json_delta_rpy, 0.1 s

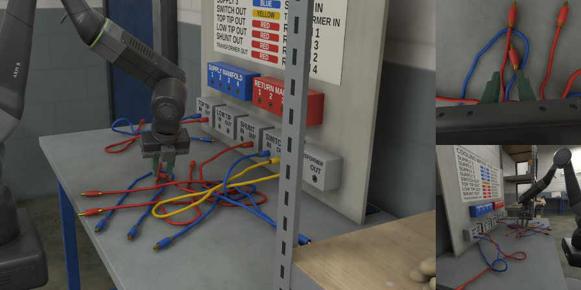R 474 -26 42, 8 44 -89, 99 -16 0, 25. Base. Camera 60 -1128 498, 44 84 -31, 89 -46 1

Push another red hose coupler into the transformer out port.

{"arm": {"position": {"x": 1.5, "y": 2.0, "z": -0.1}, "rotation": {"roll": -0.3, "pitch": -0.3, "yaw": 1.1}}}
